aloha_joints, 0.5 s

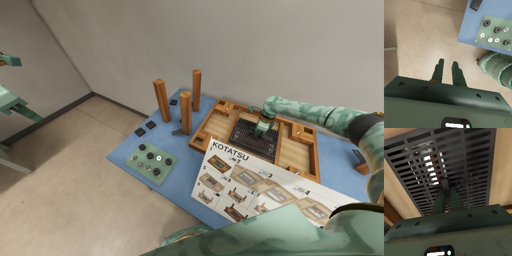R joints 66 61 -82 71 103 -77 -14, 485 -485 62, 0 0 -100, 72 -70 0, 13. L joints 102 59 -81 91 121 -114 24, 556 382 358, 21 5 -98, -67 -72 -18, 21. Torso joints 306. Base. Head -15 50. Camera 154 -21 637, 62 -17 -77, -26 -97 0
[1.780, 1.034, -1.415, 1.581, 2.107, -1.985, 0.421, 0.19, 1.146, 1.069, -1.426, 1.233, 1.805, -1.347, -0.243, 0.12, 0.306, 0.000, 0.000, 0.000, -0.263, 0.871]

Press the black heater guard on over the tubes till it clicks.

[1.779, 1.033, -1.415, 1.580, 2.105, -1.983, 0.420, 0.19, 1.149, 1.069, -1.424, 1.230, 1.810, -1.355, -0.245, 0.28, 0.307, 0.000, 0.000, 0.000, -0.263, 0.871]
